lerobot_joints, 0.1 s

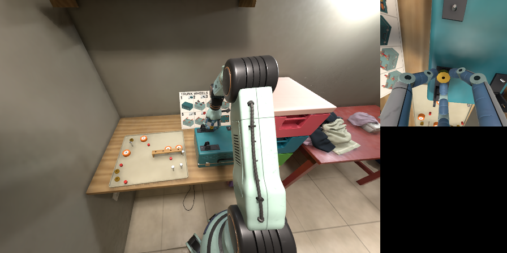R joints 36 30 92 6 52 -165, 424 -308 189, -1 1 -100, -59 81 1, 26, tips 0 -21 146, 18 11 146, -18 11 146. Torso joints 282. Base. Camera 38 160 757, 58 -44 -69, -60 -80 0
{"j1.pos": 35.5, "j2.pos": 30.3, "j3.pos": 92.2, "j4.pos": 5.5, "j5.pos": 52.1, "j6.pos": -165.1, "grip.pos": 19, "thumb_x.pos": 0.0, "thumb_y.pos": -21.5, "thumb_z.pos": 146.0, "index_x.pos": 18.1, "index_y.pos": 10.5, "index_z.pos": 146.3, "middle_x.pos": -18.4, "middle_y.pos": 10.6, "middle_z.pos": 146.4, "t1.pos": 281.5, "forward.pos": 0.0, "left.pos": 0.0, "turn_left.pos": 0.0}

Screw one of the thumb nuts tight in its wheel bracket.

{"j1.pos": 35.5, "j2.pos": 30.5, "j3.pos": 92.3, "j4.pos": 5.5, "j5.pos": 51.9, "j6.pos": -164.6, "grip.pos": 15, "thumb_x.pos": 0.0, "thumb_y.pos": -17.5, "thumb_z.pos": 146.0, "index_x.pos": 14.8, "index_y.pos": 8.9, "index_z.pos": 146.3, "middle_x.pos": -19.4, "middle_y.pos": 10.6, "middle_z.pos": 146.4, "t1.pos": 281.5, "forward.pos": 0.0, "left.pos": 0.0, "turn_left.pos": 0.0}
